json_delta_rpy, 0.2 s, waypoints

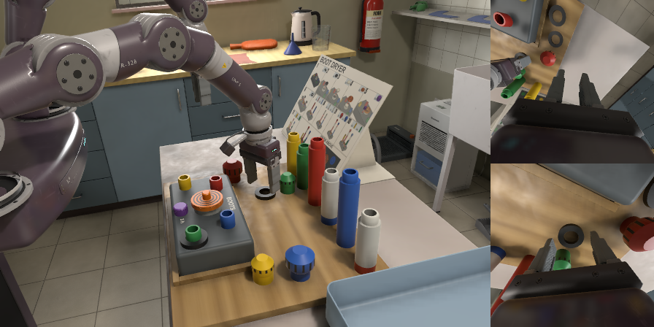R 533 103 56, 6 4 -100, -53 85 0, 67. L 424 280 237, 0 -1 -100, -25 97 -1, 30. Base. Camera 333 -693 538, 17 87 -46, 97 -23 -7

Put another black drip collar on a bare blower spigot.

{"right": {"position": {"x": 2.0, "y": -1.6, "z": -20.1}}, "left": {"position": {"x": -0.4, "y": 0.7, "z": -0.6}}, "base": {"forward": -0.1, "left": -0.1, "turn_left": 0.0}}
